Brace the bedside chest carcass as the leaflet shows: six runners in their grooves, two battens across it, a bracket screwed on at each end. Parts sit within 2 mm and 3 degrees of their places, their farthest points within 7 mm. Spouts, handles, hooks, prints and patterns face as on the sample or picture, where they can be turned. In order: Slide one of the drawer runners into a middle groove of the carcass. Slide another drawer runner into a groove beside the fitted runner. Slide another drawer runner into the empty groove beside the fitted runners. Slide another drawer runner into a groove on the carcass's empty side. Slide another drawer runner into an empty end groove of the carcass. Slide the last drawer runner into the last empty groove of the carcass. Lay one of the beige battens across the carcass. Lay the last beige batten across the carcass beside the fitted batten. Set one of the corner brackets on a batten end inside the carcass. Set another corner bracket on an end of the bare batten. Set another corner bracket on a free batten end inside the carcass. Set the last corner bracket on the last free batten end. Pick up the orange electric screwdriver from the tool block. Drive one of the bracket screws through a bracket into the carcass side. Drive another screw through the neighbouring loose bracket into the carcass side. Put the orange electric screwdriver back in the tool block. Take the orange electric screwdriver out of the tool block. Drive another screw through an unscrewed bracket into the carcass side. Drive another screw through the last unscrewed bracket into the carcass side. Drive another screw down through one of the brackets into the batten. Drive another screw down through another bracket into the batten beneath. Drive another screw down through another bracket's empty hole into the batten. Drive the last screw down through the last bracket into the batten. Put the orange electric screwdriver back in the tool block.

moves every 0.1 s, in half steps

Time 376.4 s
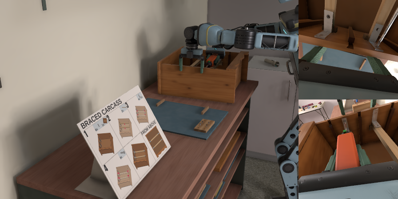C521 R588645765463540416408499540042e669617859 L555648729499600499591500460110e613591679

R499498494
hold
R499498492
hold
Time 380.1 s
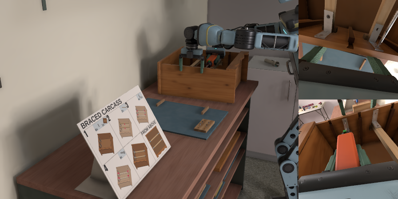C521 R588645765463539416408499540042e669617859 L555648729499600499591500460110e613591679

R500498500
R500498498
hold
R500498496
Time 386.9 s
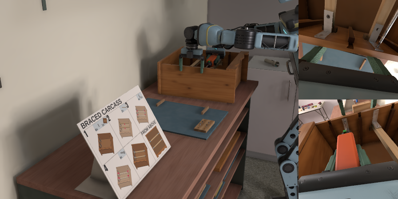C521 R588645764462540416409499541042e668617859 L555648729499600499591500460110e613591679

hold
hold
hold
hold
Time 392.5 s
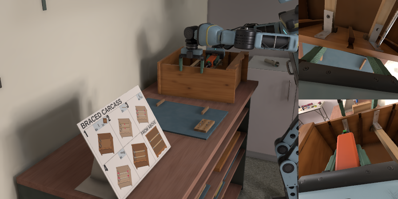C521 R587645762463540416409499540042e667617858 L555648729499600499591500459110e613591679

hold
R504498502 L502496500
R505496508 L500488498
R509488515500500498500 L502472498
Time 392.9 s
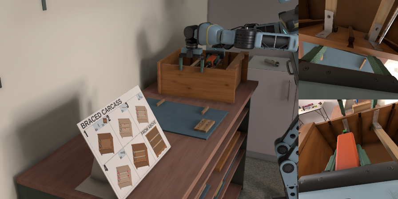C521 R588644763463540416408499540042e668617858 L555646729499600499591500460110e613591679

R514478521499500494500 L508458497
R520464516498504480500 L523442506
R523452506499510466500 L538428518
R527442493501518448500e488402503 L553426529
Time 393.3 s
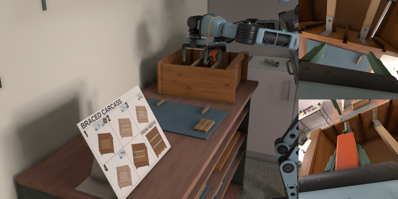C521 R592636766466547418413517546042e669609861 L561632732499600499591501460110e614584677

R533440483502524434500e483390490 L557440531
R534438473503530425500e480390476 L547456526
R533438469505534423500e481392466 L532470517
R533442471509538423500 L519490510
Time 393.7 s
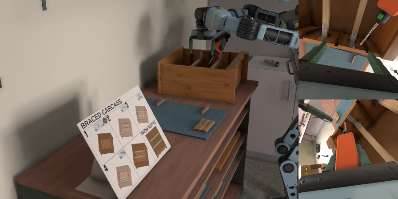C521 R600623760479565427448556565042e665585857 L570624737499600499592500460110e616579676

R533432471511544423500
R537432470515550424500
R537434470519552428500
R535434471522554434500
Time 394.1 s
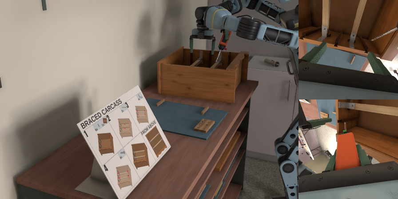C521 R608609754496582443511558581042e663563844 L570623737499600499592500460110e616578676

R536434473526558437500
R536434473531560441500
R536434473533560445500e509428405
R532440475530554453500e512442412
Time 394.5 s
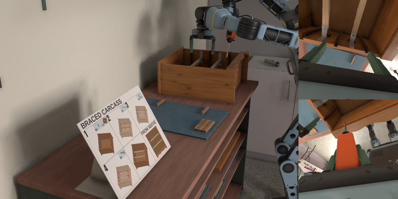C521 R616594748512592462565522573042e665546825 L570623737499600499592500460110e616578676

R524450480527546463500
R517468488520532476500
R509480493511518487500e498496478
R504490500503508494500
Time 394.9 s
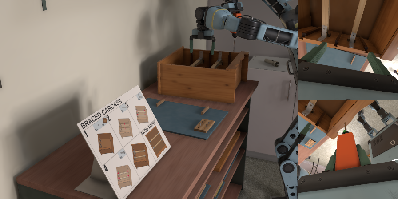C521 R619588746519594471581501558042e666540814 L570623737499600499592500460110e616578676

hold
R500498500500500500500
hold
hold
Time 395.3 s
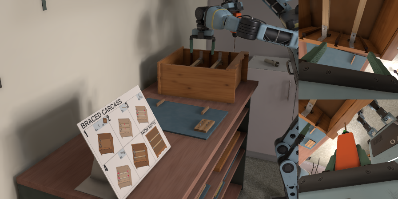C521 R619588746520594471581501558042e665541814 L570623737499600499592500460110e616578676

hold
hold
B501502500
B501505500
B502508500
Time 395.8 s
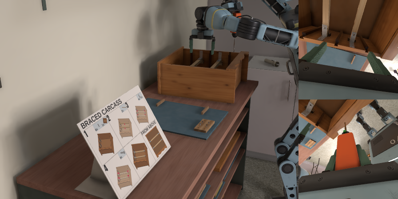C521 R619588745519594471581501558042e665541813 L570623736499600499592500460110e615578675

B503510500
B504513500
B504515500
B505518500
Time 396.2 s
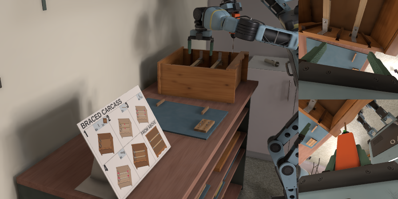C521 R616588739519594471581501558042e662541808 L567623730499600499592500460110e613578670

B505520500
B506523500
B507525501
B507527501
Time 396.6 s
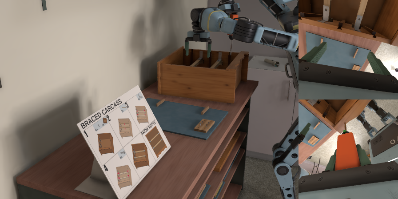C521 R611588729519594471581501558042e658541799 L562623720499600499592500460110e608578661

B508528500
B508530500
B509532500
B509534500
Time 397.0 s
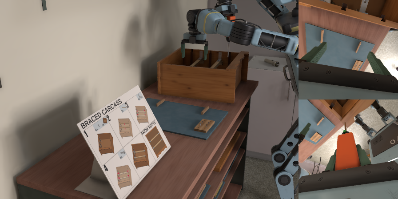C521 R604588717519594471581501558042e651541786 L555623708499600499592500460110e602578649

B510535500
B510536500
B510537500
B510538500
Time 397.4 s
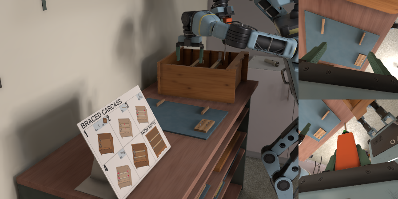C521 R596588702520594471581501558042e643541772 L547623693499600499592500460110e594578634

B510539501
B511539501
B511539500
B511539500
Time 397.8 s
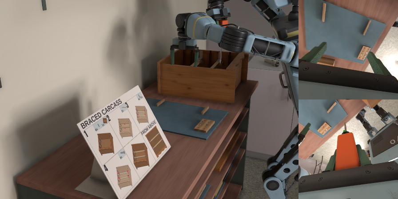C521 R588588686520594471581501558042e635541756 L539623677499600499592500460110e586578618

B510539500
B510539500
B510538500
B511537501
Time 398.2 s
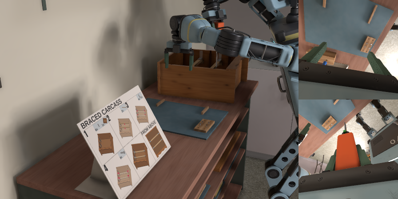C521 R580588670520594471581501558042e627541740 L531623661499600499592500460110e578578602

B510537501
B510536500
B509534500
B509532500
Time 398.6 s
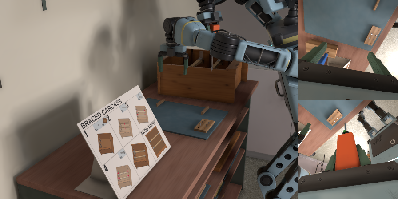C521 R572588655520594471581501558042e619541725 L524623646499600499592500460110e570578587

B508531500
B508529500
B508528500
B507526500
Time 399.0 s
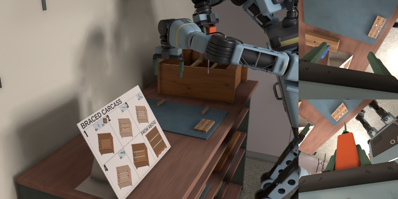C521 R566588644520594471581501558042e613541713 L517623634499600499592500460110e564578575

B506523500
B506521500
B505518500
B504516500
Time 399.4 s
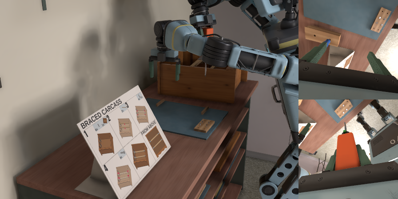C521 R562588635520594471581501558042e609541704 L513623626499600499592500460110e559578567

B504514501
B503511501
B502508500
B502506500
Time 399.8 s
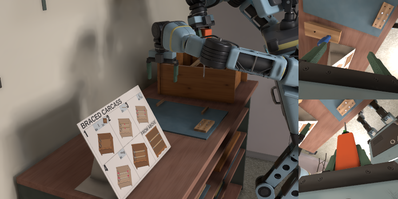C521 R560588631520594471581501559042e606541699 L511623622499600499592500460110e557578562

hold
hold
hold
hold
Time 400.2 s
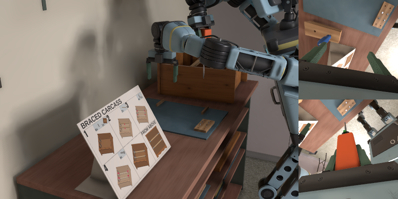C521 R560588631520594471581501559042e606541699 L511623622499600499592500460110e557578561

hold
hold
R498512502500504500500
R499532506500512500500
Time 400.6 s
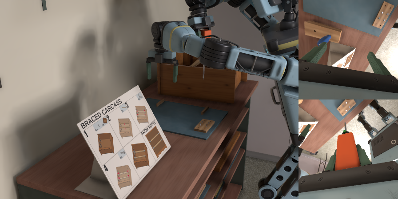C521 R559590631519594470582501557042e606541699 L511623621499600499592500460110e557578561

R497560512502520500500e493518533
R498584516502528500500e490524539
R494606521500536498500e496520539
R494618523502540498500e495518531
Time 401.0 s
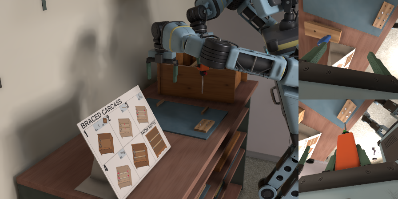C521 R558611635512594467593500536042e604545707 L511623622499600499592500460110e557578561

R496618520502538500500e485532530
R498610518500534500500
R497590514500524498500
R497560508500516500500
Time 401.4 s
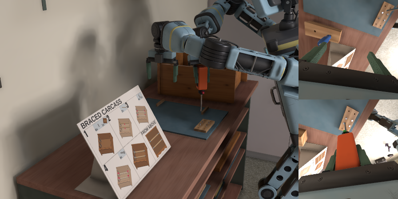C521 R557633638505594466599500514042e601551711 L511623622499600499592500460110e557578561

R500538504
R500516502
hold
R500500500
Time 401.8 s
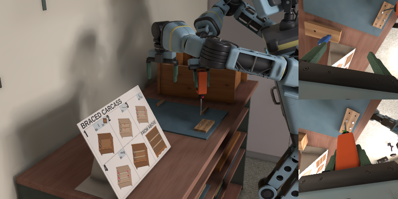C521 R557637639504594466599500512042e600552711 L511623621499600499592500460110e557578561

hold
hold
R500500498502500500500
R501504494504500498500
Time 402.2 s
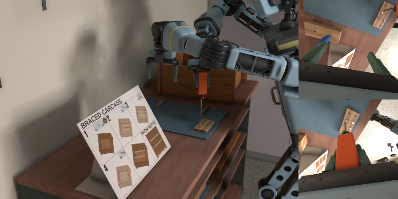C521 R557638638504594467599500512042e599552710 L511623622499600499592500460110e557578561

R503512488506500497500
R502518484508500497500
R502520484508500497500
R503520486508500497500
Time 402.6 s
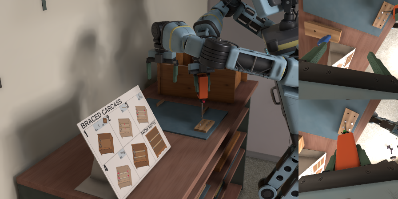C521 R558642635507596472599497512042e597553704 L511623621499600499592500460110e557578561

R503514490
R502508496502500498500
hold
R500500500
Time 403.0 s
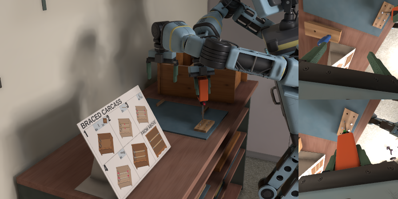C521 R558644634508596473599495512042e595554702 L511623622499600499592500460110e557578561

hold
hold
R500500498
R500502498
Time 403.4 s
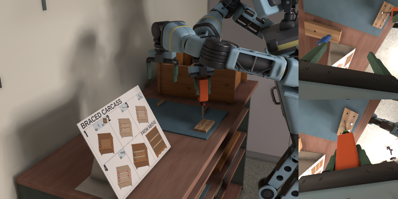C521 R558644633508596474599495512042e595554701 L511623621499600499592500460110e557578561

R500502498
hold
R500502500
hold
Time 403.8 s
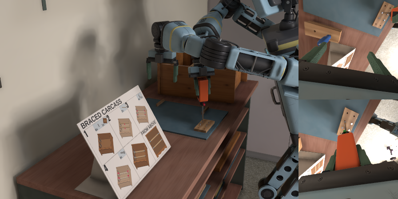C521 R558644633508596473599495512042e595554701 L511623621499600499592500460110e557578561

R500504500
hold
hold
hold
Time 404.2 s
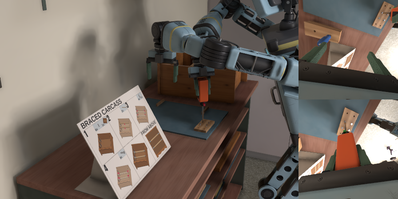C521 R558645633508596473599495512042e595554701 L511623621499600499592500460110e557578561

hold
hold
hold
hold
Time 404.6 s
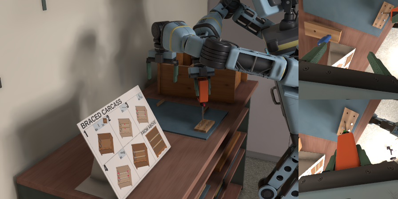C521 R558645633508596473599495512042e595554701 L511623621499600499592500460110e557578561

R500496500
R500490500
R498478498
R498468498
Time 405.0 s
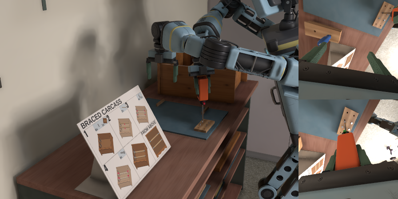C521 R558642633508596473599495512042e596554701 L511623621499600499592500460110e557578561

R500464498
R500466498
R500478500
R500490500
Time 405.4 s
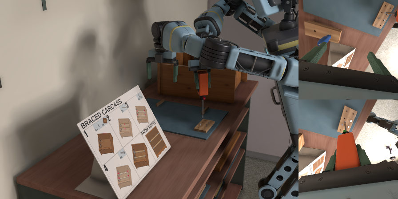C521 R558636633508596473599495512042e598551702 L511623621499600499592500460110e557578561

hold
hold
R499490512500502500500
R498478526500506502500
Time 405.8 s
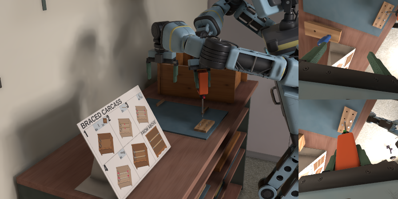C521 R558635634507596473599496511042e598551702 L511623621499600499592500460110e557578561

R497460549500510502500e525488548
R494444569500514502500e531496571
R492430587498516502500e543500588
R491422599498518502500e549506592
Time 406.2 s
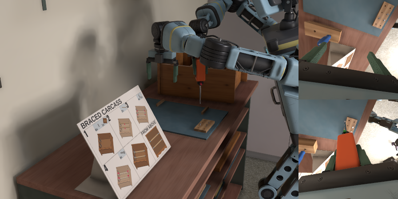C521 R556622651502596472600498500042e605549717 L511623621499600499592500460110e557578561

R490416603500520502500e554504583
R490416601500522502500e553508573
R492418601498522502500e550510564
R492422603498520502500e549510554
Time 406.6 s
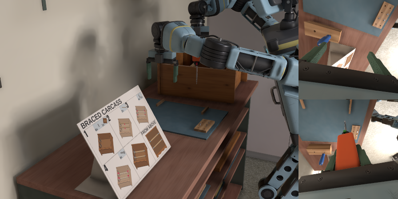C521 R555604673496596471599499483042e617551734 L511623621499600499592500460110e557578561

R490430607498520502500e543518550
R489444612498520502500
R487462618496520502500
R490480624496522502500e532536545
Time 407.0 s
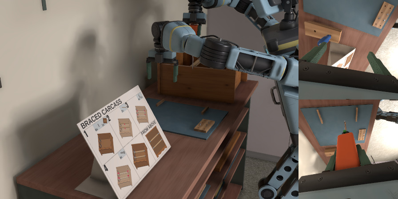C521 R552594699490595470595500468042e626555744 L511623621499600499592500460110e557578561

R488492630496522502500
R488496632496520502500
R488496630498520502500
R488500628498520502500
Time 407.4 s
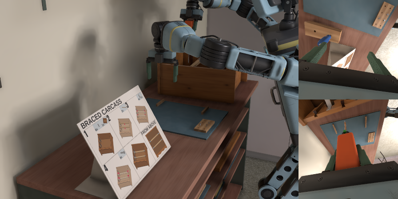C521 R550593727483594469588500453042e632563752 L511623622499600499592500460110e557578561

R489506622496520502500
R489516614496520502500
R490532589498518502500
R494548561498514502500
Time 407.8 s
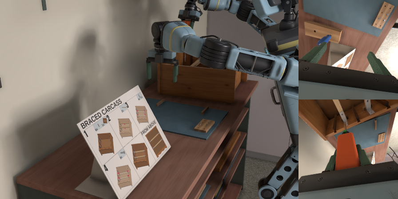C521 R548599750478592469581500441042e633568755 L511623622499600499592500460110e557578561

R497552530498510502500e513518513
R499546510
R500530500500502500500
R500518498
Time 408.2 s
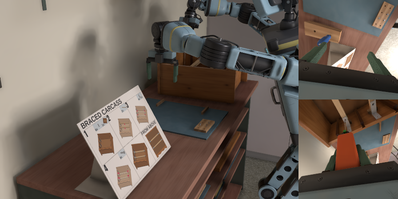C521 R548608752476592469579500438042e636572758 L511623621499600499592500460110e557578561

hold
R500498500
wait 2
R500502498
R500508496
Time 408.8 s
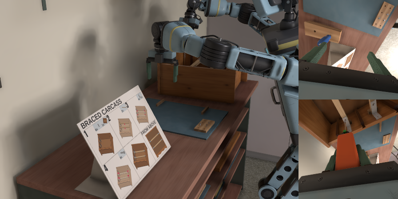C521 R548608752476592469579500439042e636572758 L511623622499600499592500460110e557578561

R502512496
R502514496
R500512496
R500510498
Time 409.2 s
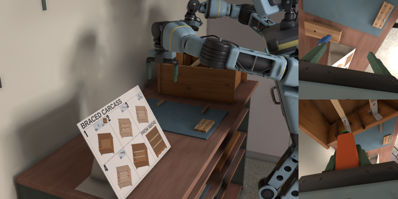C521 R547612751476592469579500439042e636573759 L511623622499600499592500460110e557578561

hold
R500500500
hold
hold
R500500498
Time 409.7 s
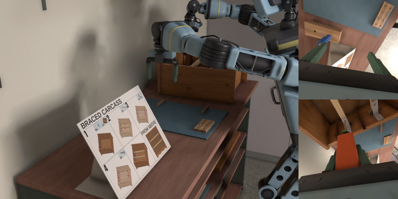C521 R547612751476592469579500439042e636574759 L511623622499600499592500460110e557578561

R500502498
R500504498
R500504498
R500504498
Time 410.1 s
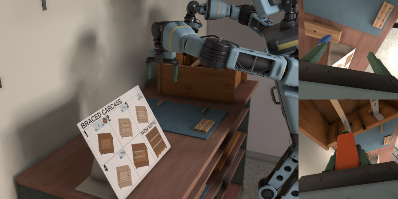C521 R547614751476592469579500439042e636574759 L511623622499600499592500460110e557578561

R500504498
hold
hold
hold
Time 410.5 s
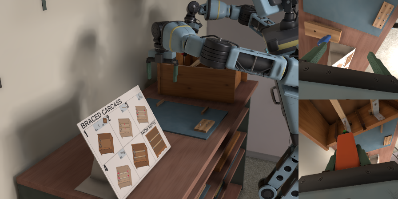C521 R547614750476592469579500439042e636574759 L511623621499600499592500460110e557578561

R500500500
R500502500
R500506500
hold
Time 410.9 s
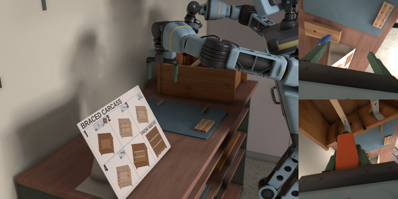C521 R547614750476592469579500439042e636574759 L511623621499600499592500460110e557578561

hold
hold
hold
hold
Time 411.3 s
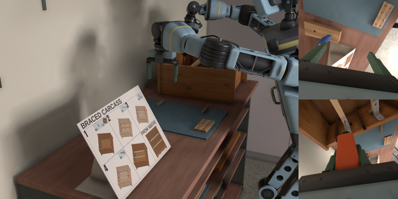C521 R547614750476592469579500439042e636575759 L511623621499600499592500460110e557578561

R500506500
hold
hold
hold
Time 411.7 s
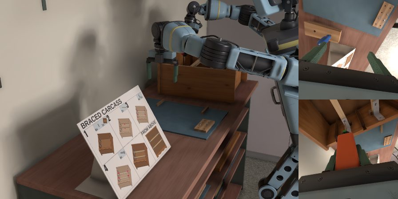C521 R547614750476592469579500439042e636575759 L511623621499600499592500460110e557578561

hold
hold
hold
R500508500
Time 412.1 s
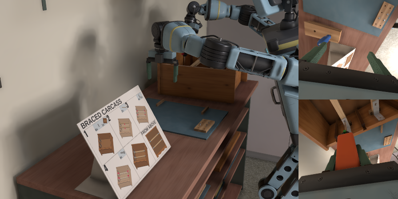C521 R547614750476592469579500439042e636575759 L511623621499600499592500460110e557578561

hold
R500510500
hold
R500512500
